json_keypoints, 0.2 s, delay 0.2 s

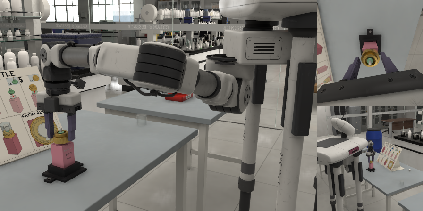R 712 29 117, 1 1 -100, -95 32 -1, 56. Base. Camera 469 915 428, -3 -97 -25, -100 3 0
{"arm": {"points": [710.8, 27.8, 237.3, 747.7, 16.7, 117.5, 676.0, 41.2, 117.1]}, "base": [0.0, 0.0, 0.000]}

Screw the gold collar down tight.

{"arm": {"points": [710.7, 27.7, 237.5, 738.7, 16.4, 117.7, 685.0, 41.0, 117.4]}}
